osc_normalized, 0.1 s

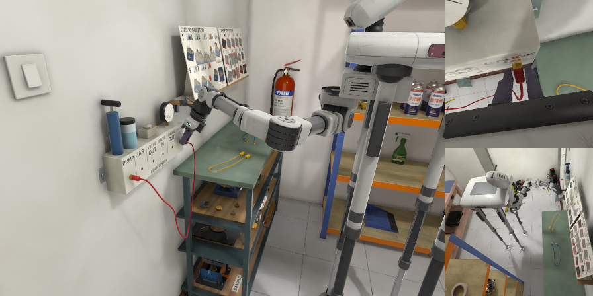R 795 186 975, 48 4 -88, 8 -100 0, 22. Base. Camera 212 1122 1392, 37 -85 -38, -91 -41 1

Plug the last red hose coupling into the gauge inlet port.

[0.000, 0.000, 0.000, 0.000, 0.000, 0.000, 0.39, -0.002, 0.000, 0.000]
